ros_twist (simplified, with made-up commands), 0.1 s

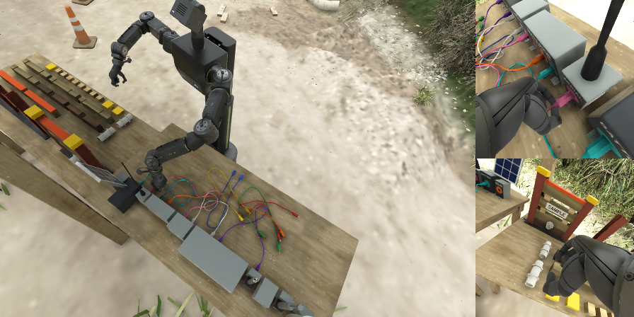R 385 -351 172, -2 26 -97, 100 8 0, 15, tips 14 20 91, 14 59 92, 6 37 62, -8 34 56, -18 33 50. L 632 280 36, 35 -32 -88, 7 -93 37, 0, tips 13 -34 89, 16 -47 91, 5 -38 53, -9 -34 48, -18 -35 43. Base. Camera 755 871 1182, -43 -31 -85, -69 72 9

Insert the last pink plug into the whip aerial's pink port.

right_twist: {linear: {x: 0.000, y: 0.000, z: 0.000}, angular: {x: 0.00, y: 0.00, z: 0.00}}
right_gripper: {position: 0.015}
right_thumb: {thumb_x: 0.000, thumb_y: 0.000, thumb_z: 0.000}
right_index: {index_x: 0.000, index_y: 0.000, index_z: 0.000}
right_middle: {middle_x: 0.000, middle_y: 0.000, middle_z: 0.000}
right_ring: {ring_x: 0.000, ring_y: 0.000, ring_z: 0.000}
right_little: {little_x: 0.000, little_y: 0.000, little_z: 0.000}
left_twist: {linear: {x: 0.020, y: -0.001, z: 0.001}, angular: {x: 0.00, y: 0.00, z: 0.00}}
left_gripper: {position: 0.000}
left_thumb: {thumb_x: 0.000, thumb_y: 0.000, thumb_z: 0.000}
left_index: {index_x: 0.000, index_y: 0.000, index_z: 0.000}
left_middle: {middle_x: 0.000, middle_y: 0.000, middle_z: 0.000}
left_ring: {ring_x: 0.000, ring_y: 0.000, ring_z: 0.000}
left_little: {little_x: 0.000, little_y: 0.000, little_z: 0.000}
cmd_vel: {linear: {x: 0.000, y: 0.000}, angular: {z: 0.00}}
